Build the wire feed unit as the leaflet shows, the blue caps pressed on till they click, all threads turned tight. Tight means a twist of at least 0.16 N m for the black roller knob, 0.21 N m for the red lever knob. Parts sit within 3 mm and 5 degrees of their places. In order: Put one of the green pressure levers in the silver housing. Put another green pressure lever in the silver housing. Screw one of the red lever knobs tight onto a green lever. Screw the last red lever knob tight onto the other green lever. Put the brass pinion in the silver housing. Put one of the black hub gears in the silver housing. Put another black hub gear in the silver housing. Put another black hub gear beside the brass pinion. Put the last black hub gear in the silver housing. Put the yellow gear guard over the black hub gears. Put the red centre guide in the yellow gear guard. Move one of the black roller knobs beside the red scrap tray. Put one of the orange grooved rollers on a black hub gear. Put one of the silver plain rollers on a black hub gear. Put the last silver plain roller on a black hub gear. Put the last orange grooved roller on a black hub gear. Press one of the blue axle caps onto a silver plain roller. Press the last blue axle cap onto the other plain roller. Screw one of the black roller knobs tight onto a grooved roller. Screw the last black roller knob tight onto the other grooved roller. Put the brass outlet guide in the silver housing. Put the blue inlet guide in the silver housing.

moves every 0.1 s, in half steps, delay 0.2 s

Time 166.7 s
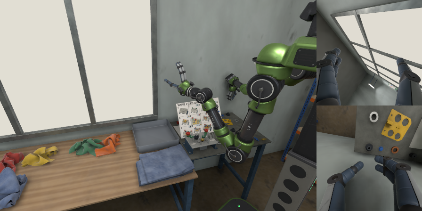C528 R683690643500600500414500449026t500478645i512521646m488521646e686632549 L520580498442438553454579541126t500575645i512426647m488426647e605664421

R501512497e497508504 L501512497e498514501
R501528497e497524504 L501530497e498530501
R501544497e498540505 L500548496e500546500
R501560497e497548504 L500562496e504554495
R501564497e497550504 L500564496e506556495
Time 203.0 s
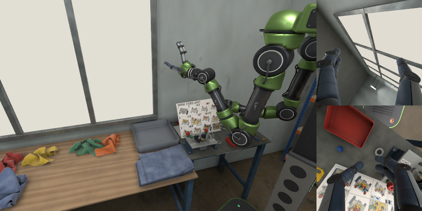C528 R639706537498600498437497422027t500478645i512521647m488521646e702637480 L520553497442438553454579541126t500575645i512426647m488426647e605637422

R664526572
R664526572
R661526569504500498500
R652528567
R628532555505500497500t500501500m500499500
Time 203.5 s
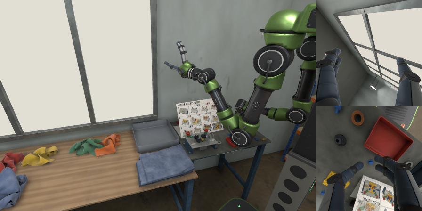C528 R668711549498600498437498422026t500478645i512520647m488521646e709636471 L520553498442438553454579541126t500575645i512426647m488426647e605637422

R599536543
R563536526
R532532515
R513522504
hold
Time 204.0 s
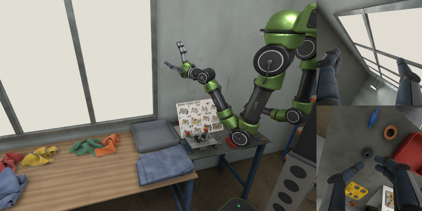C528 R690718559499600500437499422025t500479645i512520647m488520646e706636467 L520553498442438553454579541126t500575645i512426647m488426647e605637422

hold
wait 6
R499500498
hold
hold
hold
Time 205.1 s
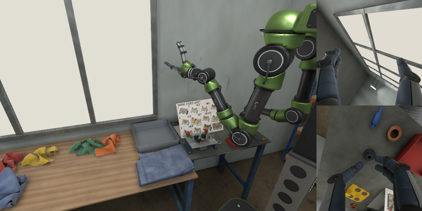C528 R690720559500600500437500422025t500479645i512520647m488520646e706636467 L520553498442438553454579541126t500575645i512426647m488426647e605637422

R501518497
R501538497
R502550499500502500500
R502550499
R502540499
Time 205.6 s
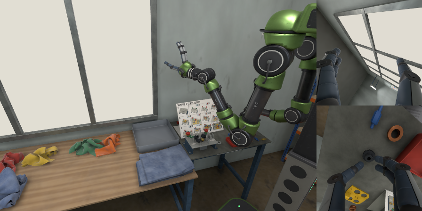C528 R690725559500600500437500422025t500479645i512520647m488520646e705636469 L520553498442438553454579541126t500575645i512426647m488426647e605637422

R503528496t500504500i500496500m500496500
R501516497i500495500m500495500
R502506499500502500500t500504500i500495500
Rt500499500i500495500m500495500
R502500499500500500500i500495500m500495500
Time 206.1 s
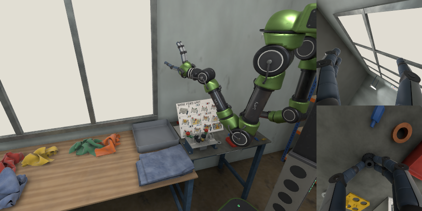C528 R690730559500600500436500423018t500482645i512516647m488516646e704637471 L520553498442438553454579541126t500575645i512426647m488426647e605637422

R502500499500498500500t500502499i500498499m500499499
Rt500507498i500497498m500498498
hold
Rt500507498i500496498m500496499
R499498498i500495498
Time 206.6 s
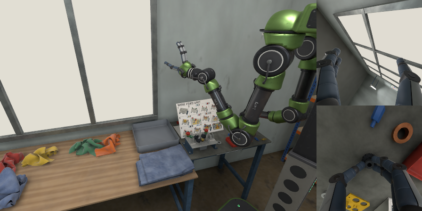C528 R691731559500600500437500423014t500483645i512514646m488514646e704637471 L520553498442438553454579541126t500575645i512426647m488426647e605637422

Rm500495498
R496486497t500506498i500494498m500494498
R490466494
R466442486t500507498
R431420475i500494498
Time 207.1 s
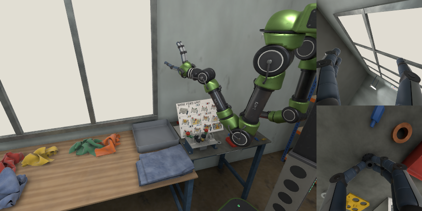C528 R690729558500600500437500423014t500483645i512514646m488514646e705637471 L520553498442438553454579541126t500575645i512426647m488426647e605637422

R397408464498500501500i500493498m500493498
R375404455t500508497i500492497m500492497
R364406452
R359408447496500502500t500509497i500492497
R357412446m500492497
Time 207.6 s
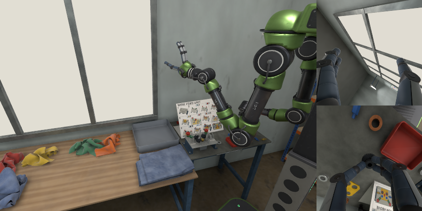C528 R671712553500600500437500423013t500484645i512514646m488514646e708636470 L520553497442438553454579541126t500575645i512426647m488426647e605637422

R354418441
R350426438
R348436430496500502500
R347448424
R347462420495500503500
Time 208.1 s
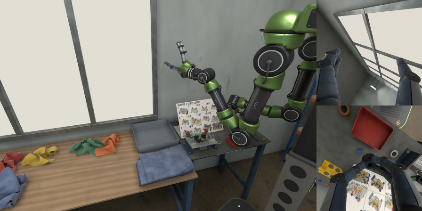C528 R642697543500600500437499423013t500484645i512514646m488514646e702637480 L520553498442438553454579541126t500575645i512426647m488426647e605637422

R347478415
R349494410
R352504408497500504500
R358510410
R376516418
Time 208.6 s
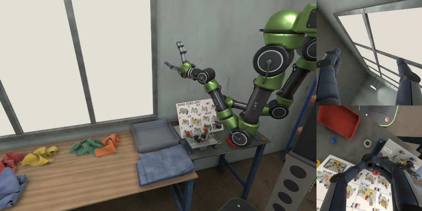C528 R611693527499600498437498423013t500484645i512514646m488514646e683635487 L520553498441438553454579541126t500575645i512426647m488426647e605637422

R402522434
R435528453
R464528474
R485524490
R498514496498500501500
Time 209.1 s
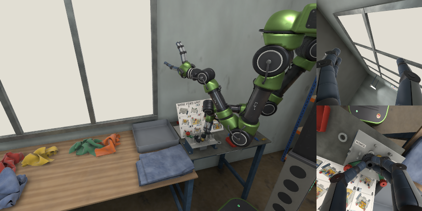C528 R592698515498600498437497423013t500484645i512514646m488514646e666630487 L520553497441438553454579541126t500575645i512426647m488426647e605637422

R502506499
hold
hold
hold
hold
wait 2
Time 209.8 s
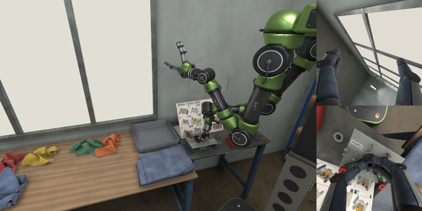C528 R591700515498600497437496423013t500484645i512514646m488514646e665630487 L520553497442438553454579541126t500575645i512426647m488426647e605637422

hold
hold
R504498500
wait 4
R504498500
R506500499499500503500
hold
R504502500
R504506500
R504508500
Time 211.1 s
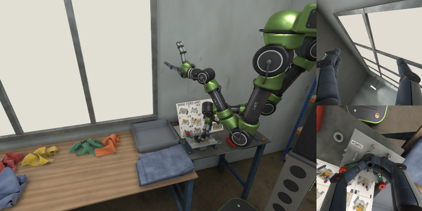C528 R592700515497600496437495423013t500484645i512514646m488514646e667630487 L520553497442438553454579541126t500575645i512426647m488426647e605637422

R502510499
R502512499
R502512499
R502512499
hold
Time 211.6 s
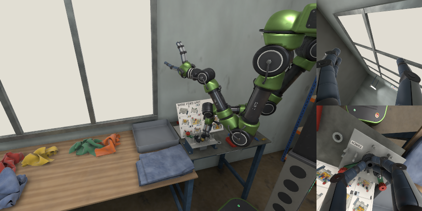C528 R592702515497600496437495423013t500484645i512514646m488514646e666630487 L520553497442438553454579541126t500575645i512426647m488426647e605637422

R501504502
R502500499
hold
hold
R504498498
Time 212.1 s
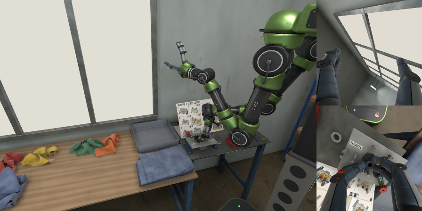C528 R592704515497600496437495423013t500484645i512514646m488514646e666630487 L520553497442438553454579541126t500575645i512426647m488426647e605637422

R506500499
hold
R504500503
hold
R501502502
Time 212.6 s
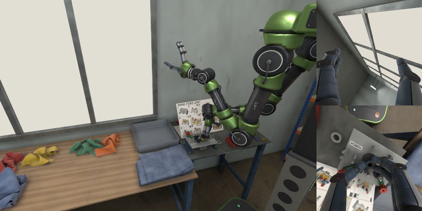C528 R592704515497600496437495423013t500484645i512514646m488514646e666630487 L520553497442438553454579541126t500575645i512426647m488426647e605637422

R502506499
R502510499
R502512499
R502512499
R502512499
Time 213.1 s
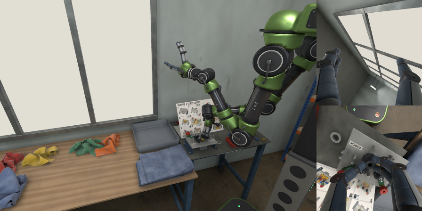C528 R592706515497600496437495423013t500484645i512514646m488514646e665630487 L520553497442438553454579541126t500575645i512426647m488426647e605637422

R504512498
R502512499
R502512499
R503512501
R503512501
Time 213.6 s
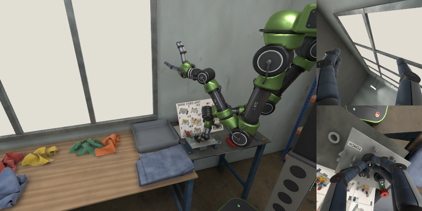C528 R592709515497600496437495423013t500484645i512514646m488514646e665629487 L520553497442438553454579541126t500575645i512426647m488426647e605637422

R503510501
hold
R502504499
hold
hold
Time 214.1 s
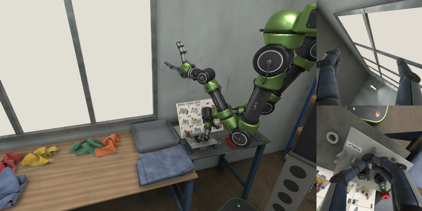C528 R592711515497600496437495423013t500484645i512514646m488514646e664629488 L520553497442438553454579541126t500575645i512426647m488426647e605637422

hold
Rt500504499i500496499m500495499
R502500499500502500500t500500501i500499500m500499500
Rt500499500i500502500m500502500
R503496501500500500500t500497500i500503500m500503500
R504478500t500497499i500504500m500504500
R508454503500498500500t500495500i500507500m500505500
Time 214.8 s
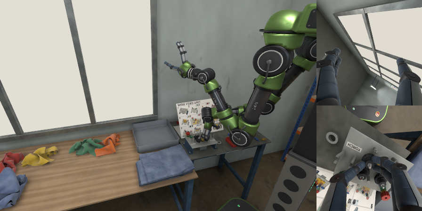C528 R592711515497600496436495423017t500482645i512515646m488516646e664629488 L520553497442438553454579541126t500575645i512426647m488426647e605637422

R529424516500494500500t500497500i500505500
R554408535502488499500i500503500
R590420559502482499500
R618442578502476499500
R636466591502472499500i500499500
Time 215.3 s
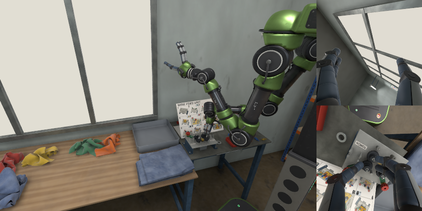C528 R598698519497600497441495420026t500478645i512521647m488520646e673633487 L520553497442438553454579541126t500575645i512426647m488426647e605637422

R641480597502470499500
R642488602504470498500t500503499i500497499m500497499
R638496604504470498500t500501500i500499500m500499500
R630504610504470498500t500502500i500498500m500498500
R624512616504470498500t500500501i500500501m500500501
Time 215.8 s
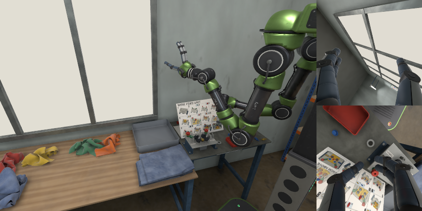C528 R625693537498600496457496410023t500480645i512519646m488519646e695637484 L520553498442438553454579541126t500575645i512426647m488426647e605637422

R617520624504470500500t500502500i500498500m500498500
R609528630504470500500t500499500i500499500m500501500
R602536634504472500500t500500501i500500499m500499500
R593542639504472500500t500501500i500499500
R585548641504472500500t500501500i500501500
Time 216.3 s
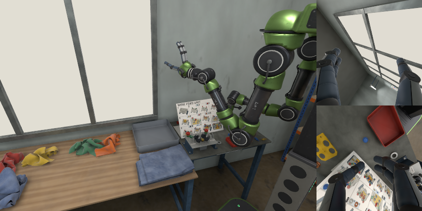C528 R648697561499600497477497403022t500480645i512518646m488519646e701637480 L520553497442438553454579541126t500575645i512426647m488426647e605637422

R580554643504472500500
R573556644504474500500i500500501
R572558645504474500500i500499500
R569556640504476500500
R563556629504478500500
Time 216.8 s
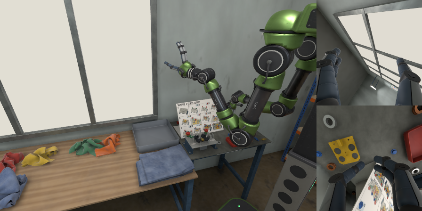C528 R664708589499600498495498400021t500481645i512518647m488518647e696636494 L520553498442438553454579541126t500575645i512426647m488426647e605637422

R551552602504482500500
R535548572504488500500
R520540539
R509530518503496501500
R505518504
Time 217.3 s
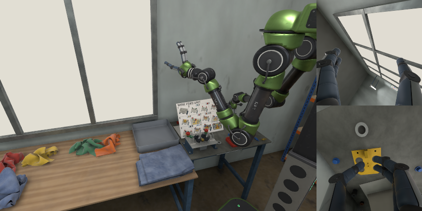C528 R674719608500600499507499400020t500481645i512518647m488518647e694631512 L520553498442438553454579541126t500575645i512426647m488426647e605637422

hold
hold
hold
hold
hold
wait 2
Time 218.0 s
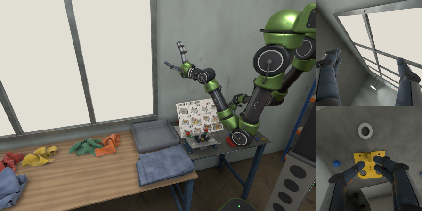C528 R675721609499600500508500400020t500481645i512518647m488518647e694631514 L520553498442438553454579541126t500575645i512426647m488426647e605637422

hold
R498498496
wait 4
R501512497
R501528497
R501542497
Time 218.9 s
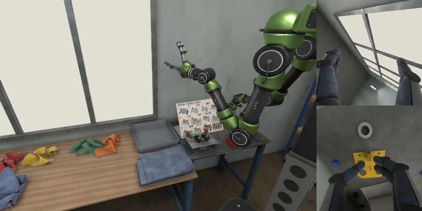C528 R674721609499600500508500400020t500481645i512518647m488518647e694631514 L520553498442438553454579541126t500575645i512426647m488426647e605637422

R502548499501500497500
R502542499
R499532498
R501522497
R501514497t500504500i500496500m500496500
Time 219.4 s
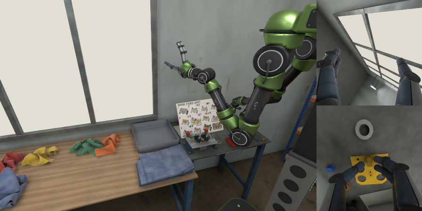C528 R674730609500600500508500400020t500481645i512518647m488518647e692628520 L520553498442438553454579541126t500575645i512426647m488426647e605637422

R501506497500502500500t500505500i500495500m500495500
Ri500495500m500495500
Rt500505500i500495500m500495500
Rt500505500i500495500m500495500
R502498499500498500500t500501500i500499500m500499500
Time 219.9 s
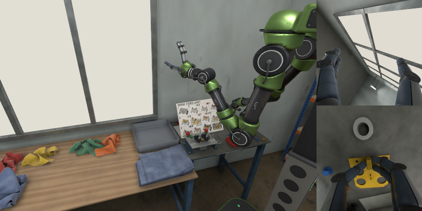C528 R674732609501600500507500400011t500486646i512513647m488513647e692627521 L520553498442438553454579541126t500575645i512426647m488426647e605637422

Rt500507497i500495498m500494498
Rt500514493i500489495m500489495
Rt500519490i500485493m500485493
R501498497t500517491
Rt500517491i500485493m500485493
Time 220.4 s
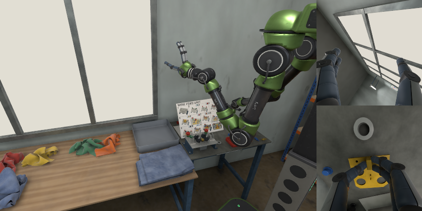C528 R675732609501600500508500400007t500488645i512512646m488512647e692627522 L520553498442438553454579541126t500575645i512426647m488426647e605637422

R501490497t500517492
R501476497i500485494
R499446498
R501408497
R501370497
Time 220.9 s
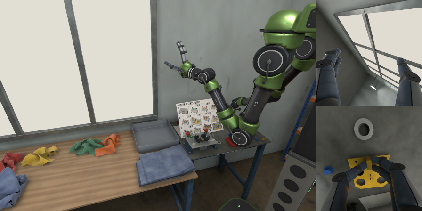C528 R675729609501600500508500400007t500488644i512511646m488511646e692628519 L520553498442438553454579541126t500575645i512426647m488426647e605637422

R501340497
R500324496500502500500
R500316496
R496324480500510500500
R487338450498518501500
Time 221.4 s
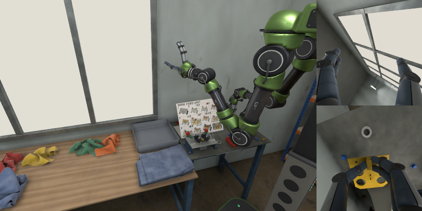C528 R674700609501600501507501400006t500488644i512511646m488511646e695633507 L520553497442438553454579541126t500575645i512426647m488426647e605637422

R475374409498534501500
R464412370496548502500
R456450343497562499500
R448472328497570499500
R436490330497576499500
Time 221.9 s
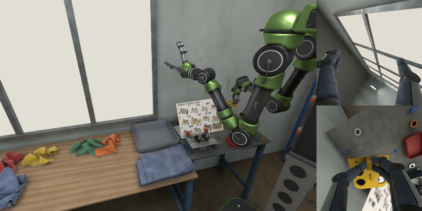C528 R669676592500600500485500401006t500488644i512511646m488511646e696636494 L520553498442438553454579541126t500575645i512426647m488426647e605637422

R422504338498582501500
R402522357498586501500
R382542379498590501500
R367558405499588503500
R359570429501580506500
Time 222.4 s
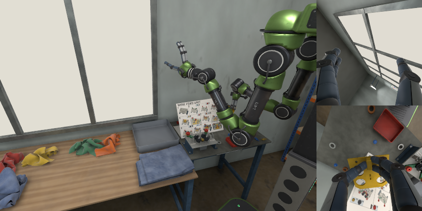C528 R652677561499600499435499424006t500488644i512511646m488511646e697637485 L520553497442438553454579541126t500575645i512426647m488426647e605637422

R368568450501568511500
R388560464502552512500
R416546474500538513500
R445532481501526511500
R467518488500516509500
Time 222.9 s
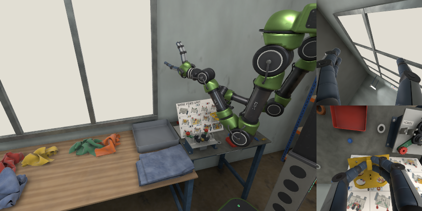C528 R627690552493600502409495459006t500488644i512511646m488511646e685635492 L520553498441438553454579541126t500575645i512426647m488426647e605637422

hold
hold
R497500499
hold
hold
hold
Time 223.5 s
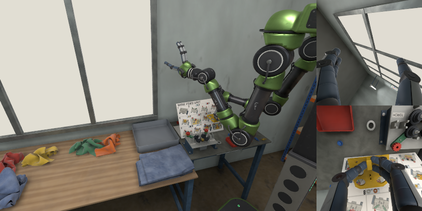C528 R622692551490599503407491466006t500488644i512511646m488511646e683634493 L520553497442438553454579541126t500575645i512426647m488426647e605637422

B498506500
B495517500
B492531500
Rt500516493i500484493 B489542500
B487551500
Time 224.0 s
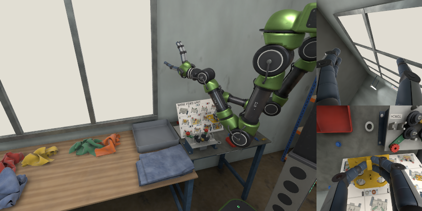C528 R619692547489599502407491466006t500488644i512511646m488511646e679634488 L518553495442438553454579541126t500575645i512426647m488426647e601637416

B485557500
B484560500
B483560500
B484557500
B486552501
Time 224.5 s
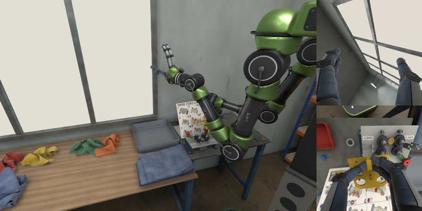C528 R599692522490599503407492465007t500488644i512511646m488511646e660634465 L497553468441438553454579541126t500575645i512426647m488426647e582637393

B488544501
B491534500
B494522500
B498510500
hold
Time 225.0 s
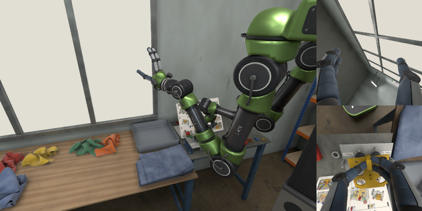C528 R585692505490599503407492465007t500488644i512511646m488511646e646634448 L482553451441438553454579541126t500575645i512426647m488426647e568637376

hold
hold
hold
hold
hold
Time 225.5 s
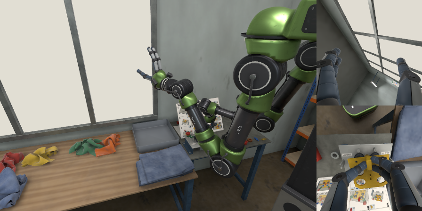C528 R586692506490599503407491465007t500488644i512511646m488511646e646634448 L484553453442438553454579541126t500575645i512426647m488426647e568637376

hold
hold
hold
hold
hold
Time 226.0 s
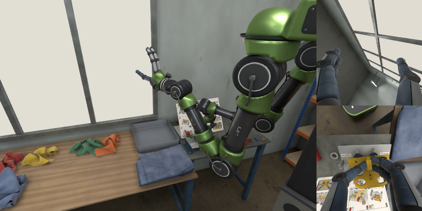C528 R585692505490599503407491465007t500488644i512511646m488511646e645634448 L483553452441438553454579541126t500575645i512426647m488426647e568637376

hold
hold
R504518498498504496500
R504536500497508490500
R504552500495512487500
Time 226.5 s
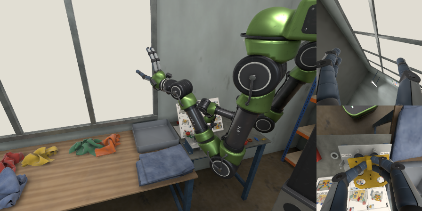C528 R585692505490599503406492466007t500488644i512511646m488511646e645634448 L483553452441438553454579541126t500575645i512426647m488426647e568637376

R504554500495512487500
R504546498495510491500
R504536498
R502522499499502498500
hold
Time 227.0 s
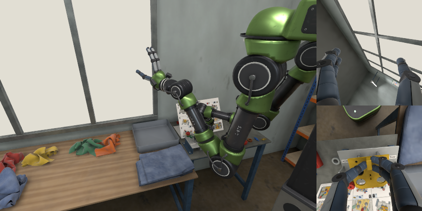C528 R586702505498600500404498472007t500488644i512511646m488511646e641633451 L483553452441438553454579541126t500575645i512426647m488426647e568637376

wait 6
R504498498
hold
hold
hold
hold
